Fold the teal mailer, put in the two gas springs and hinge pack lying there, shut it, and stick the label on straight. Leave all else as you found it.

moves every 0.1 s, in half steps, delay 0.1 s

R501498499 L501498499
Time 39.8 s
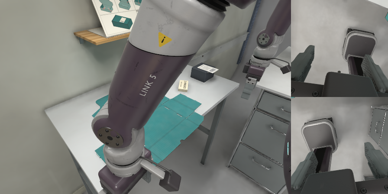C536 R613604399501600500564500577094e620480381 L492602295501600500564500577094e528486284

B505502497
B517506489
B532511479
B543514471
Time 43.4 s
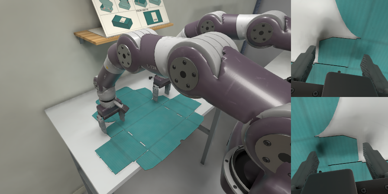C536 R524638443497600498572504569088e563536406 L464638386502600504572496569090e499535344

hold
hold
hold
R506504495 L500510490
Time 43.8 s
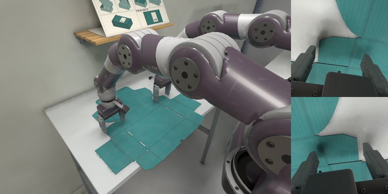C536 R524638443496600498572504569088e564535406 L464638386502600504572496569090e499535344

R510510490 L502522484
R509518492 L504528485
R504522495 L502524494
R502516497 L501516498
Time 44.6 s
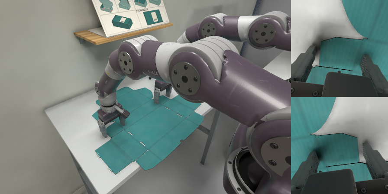C536 R525641442496600499572503569088e563538406 L464642384501600503572497569089e498539344

R495506494 L508508503
R491502488 L514504508
R488502486 L517502511502502497497
R490500487 L516502509
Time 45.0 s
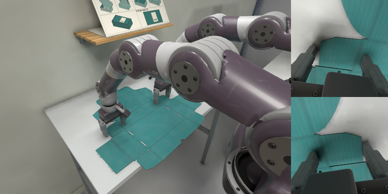C536 R524641441497600499572502569089e563538405 L465642385501600503572497569091e499538344

hold
hold
R495496494 L508498503
R495492494 L508494503
R495488494 L509488504
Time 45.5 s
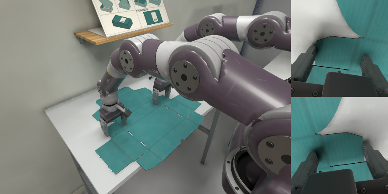C536 R524641441497600499572502569090e562537405 L466642385501600503573497569089e499538345

R495486494 L508486506
R490488500 L503490512
R484494508 L497494518
R485498506 L498498516
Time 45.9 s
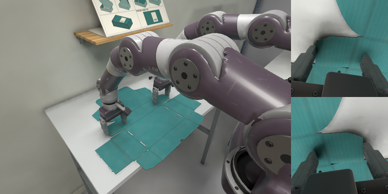C536 R523639441497600499572503569090e562536405 L465640386501600503573497569089e499537345

hold
hold
R498498493
B499500500
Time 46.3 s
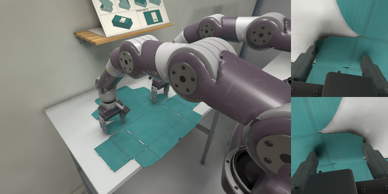C536 R522639443497600499572503569090e562538405 L464641388501600503573497569089e499539345

B491502498
B476506495
B462510492
L515490494503500500500 B457512491
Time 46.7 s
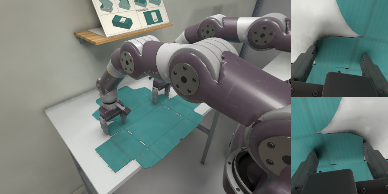C536 R524640441497600499573503569090e565538402 L466641386502600503573497568089e502538342

L512490494 B460511491
B473507494
hold
hold
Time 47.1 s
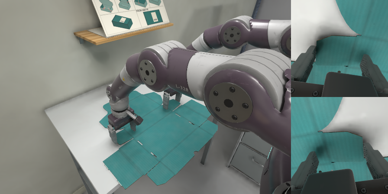C536 R537638425496600500574503567090e575538388 L478639371501600504575497567089e510539330

hold
hold
hold
hold
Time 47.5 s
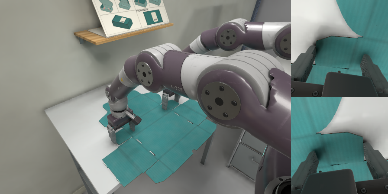C536 R535640428497600499574503567090e575538388 L476641374501600503575498567089e510538330

hold
hold
hold
hold
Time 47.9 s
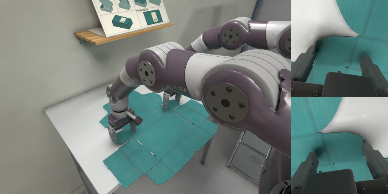C536 R536639427497600500574503567090e575538388 L477640373501600503575497567089e510539330

hold
hold
hold
R494488491496500505500 L508506503
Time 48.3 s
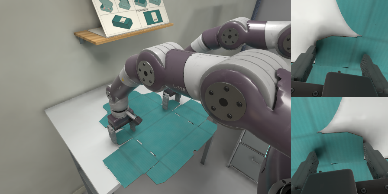C536 R536639427497600500574503567090e575538388 L476640373501600503575497567089e510539330

R494476488495500506500 L508514503501500498500
R491464486494500508500 L509518501500500500500
R487460483495502511500 L509514501
R481460482493502513500 L509516501500500500500
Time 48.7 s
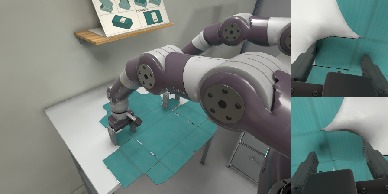C536 R535635426494600498574505567090e576534388 L476642373500600502575498567089e510540330

R478464479492500514500
R471472472493500513500
R463482466495500511497
R453496456497500510500
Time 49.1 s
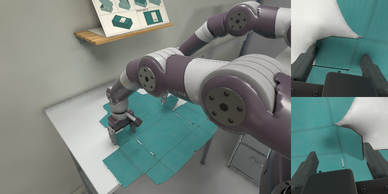C536 R532627423487599496573512567090e576526387 L476642373501600503575498566089e510542330

R447512450496500512483
R452528453495498514500
R466544465494498515482
R478558476494498515500
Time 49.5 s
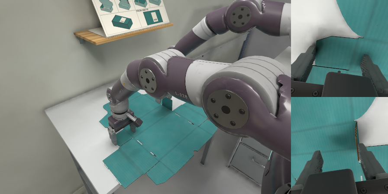C536 R522622414483599498573514567070e572523381 L476642373500600504575497567089e510542330

R488562486495498514490
R486550492498500513500
R492544494497500510500
R498536496
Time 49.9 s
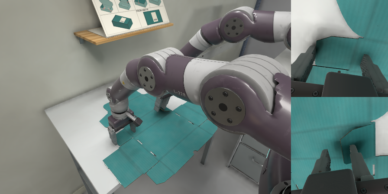C536 R518634411475597495571521567040e571531381 L477642374501600503575497566089e510542330

R503526500 L507514500
R502516501 L513510507501500498500
L519506511502500497500
L521506512
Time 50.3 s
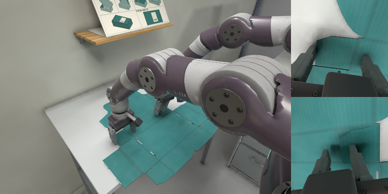C536 R518638410473596495570523567039e571534382 L477642374501600503575497566089e510542330

L519506511501500498497
R501516498 L517502510
L514498508
L511492508
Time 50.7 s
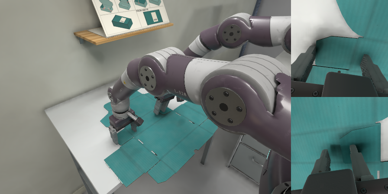C536 R518638411474597495571522567041e571534382 L478642374501600503575497567089e511541331

L510488507
hold
hold
hold
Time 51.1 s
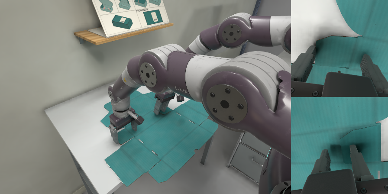C536 R518638411474597496571522567041e571534382 L478641374501600503575497567089e511540331

L511486508504500495500
L511472508506500495500
L515462511509500494500
L519460514510502493500
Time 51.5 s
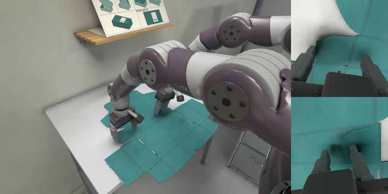C536 R518638411474597496571522567041e571534382 L478638375502600504574496567089e511537330

L521460515511502491500
L524464518511500491500
L530472524510500493500
L538482530509500494500
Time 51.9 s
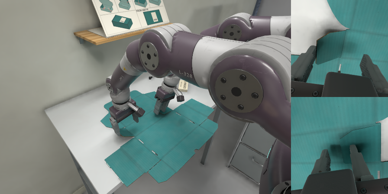C536 R518638411474596496571522567040e571534382 L481630377505599511575489566088e512529329

L548496539511500495500
L556510545511500495483
L553526543512500494500
L543542536513502492477
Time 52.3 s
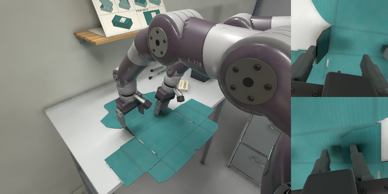C536 R518638411473596496570522568040e571534382 L490626384505599516575486565072e517526332

R499516494 L523526529515502496500
L520534517512500497487
L515546510510500497500
L508548506508500496500
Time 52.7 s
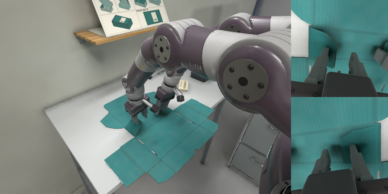C536 R518638411474596495571523567040e571534382 L495632389507597523575479563040e518529333

L503536502
L500522500
hold
R501510496497500500500 L497506498498502499495
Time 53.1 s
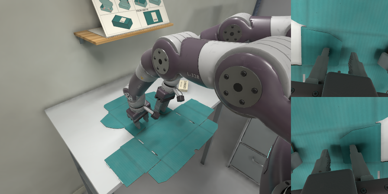C536 R518638411474596495570523567040e571534382 L496639390509596526574476562040e518535334

R510476500496500492500 L492478487492500501500
R518438503493502485504 L490446476484500501490
R519422501492514487500 L496428460480498503500
R518438488489526487510 L510434445478498506487
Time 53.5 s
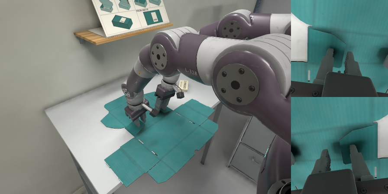C536 R519633412479597493572520566041e571530382 L494634388509598520575480564025e518530333

R512472477484540491500 L532464435480500508500
R502498470482550494507 L549494429483500507488
R499514467480554493500 L554512425483500507500
R499516467482554494507 L555514426484500508500
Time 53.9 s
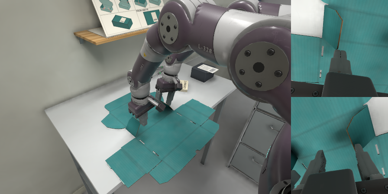C536 R522626408483598488588521543058e571524381 L499627375504600508575492566000e522517331

R497516466481554496500 L562512424496500509500
R497514466482554497506 L570512423510500510500
R496514465482554494500 L573512419522498511500
R489514467482554494507 L572514421526500511500
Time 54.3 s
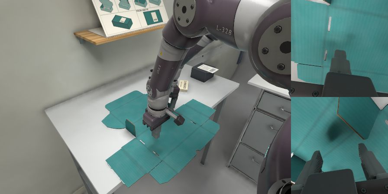C536 R520630400480596482598520497071e570526379 L514630358496600507575498566000e530508328

R480518466483554493500 L569516424529500511500
R473522466483554493506 L573520427530500509500
R470522466483554490500 L573524427527500507500e523536506
R471520469483554490506 L567530430522502504500e522554518
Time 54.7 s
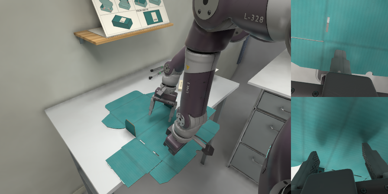C536 R517633394478595479592513462084e568529378 L527633344489596525575491566000e535508325

R470520466483554490500 L547542448515502503500
R472524470484552491500 L525554471508500503500
R482530480491532496500 L505556494
R493534493497512500500 L495552506
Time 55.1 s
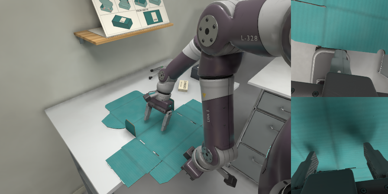C536 R510638388477594476570499429090e564535374 L537642333486592536576486564000e539522329

R501524498 L495532506
R505524496 L496512505
L496502502
hold
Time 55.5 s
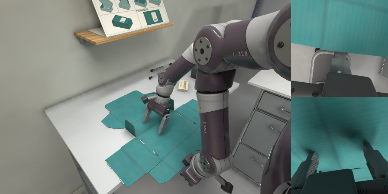C536 R509640387474594477566500425089e564538374 L536649334486592536576486564000e538529331

L498498503
L491492516502502501500
L484486526500502503500
L484476523497502500500
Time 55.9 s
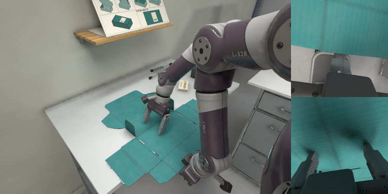C536 R509640387474594477566500425089e564538374 L535648335486592537576486563000e537528330

L485464521496500499500
L482448524492500497500
L479434529486500495500
L470432538477500491500
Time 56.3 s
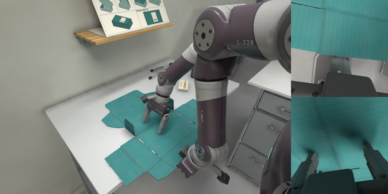C536 R509640388474594477566500425090e564538374 L534642337487594532576489564000e537520329

L464442543471498489500
L461458544471490486500
L464472540473482486500
L466484537478472489500
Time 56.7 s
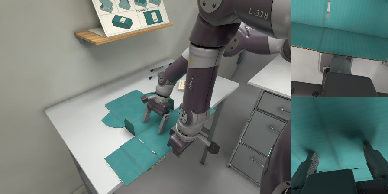C536 R509640388474594477566500425090e564538374 L528630344495599513574495567000e535505326

L469492537483464490500
L468504538490454493500
L462514542498444496500
L462530542502438501500
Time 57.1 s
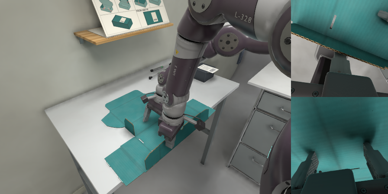C536 R509640388474594477566500425090e564538374 L522629351500600500555500584000e532506329

L464536536502438501500
L481502506502442501500
L496460478502444501500
L504438461500444503500
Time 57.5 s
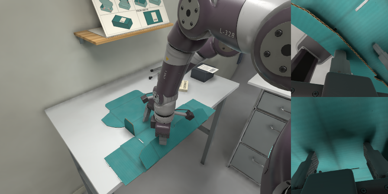C536 R508640388474594477566500425090e564538374 L517632356501600499516500599000e529512331

R509516491 L509436457500448503510
R512480497498498496500 L503456465499460502508
R522440501500500497491 L494478474500470500513
R545420510505500496500 L489490477500476500500
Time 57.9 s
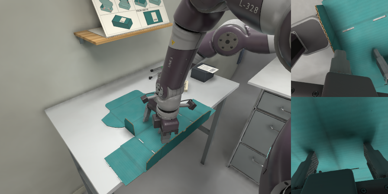C536 R509639387476594476566498425090e564536374 L517621349500600500480500598000e531500324

R579432510509500491490 L490492476500480500519
R601448511511498488500 L490492476500480500500
R608458511512498487489 L489494477500480500507
R609464512511498485500 L488496479499480502500
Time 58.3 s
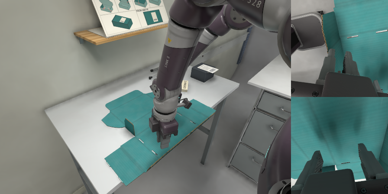C536 R523626390479596482565500424071e570516374 L515619344500600500465500594019e529497321

R609466512511498485492 L485496479499480502508
R609468512513498485500 L484496478500480500500
R611474511513498485500 L485498477500480500511
R615486508511500485500 L483500476500478500500
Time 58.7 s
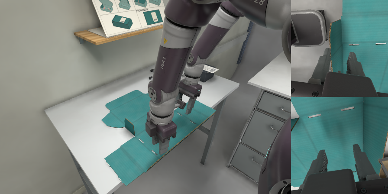C536 R544619392488599490565500424052e579503374 L511619340500600500451500587034e527496318

R615498508509500487504 L480502473500478500511
R616508507509498487500 L478504472500480500500
R608512504509498487500 L479506475500482500500
R570508501 L487504483499488502500
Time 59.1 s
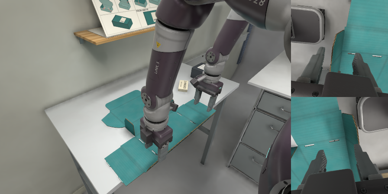C536 R567618394496600497565500424056e588496376 L507619335500600500439500579056e523496315

hold
hold
R503500500501500498500
hold
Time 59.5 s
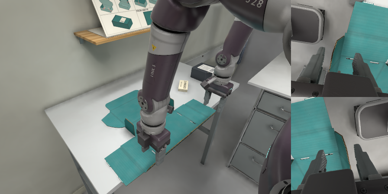C536 R576619394499600499565500424056e591496378 L506620333500600500434500575056e522497314

R502498497
hold
hold
hold
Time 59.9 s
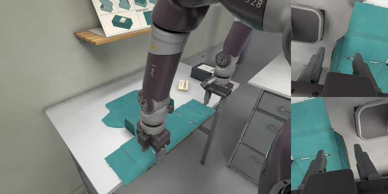C536 R576619394500600500565500424056e590496377 L506620333500600500434500576056e522497315

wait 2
R503498500 L501498498
hold
L502498497
hold
L501498498
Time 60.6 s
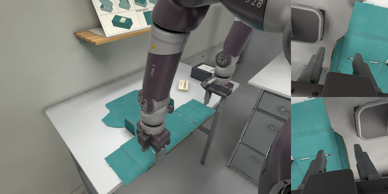C536 R576619395500600500565500424056e591496377 L506620333500600500434500576056e522497314

hold
R501510498 L503508500
R501528496 L504528501
R499542494 L505544504501500498500
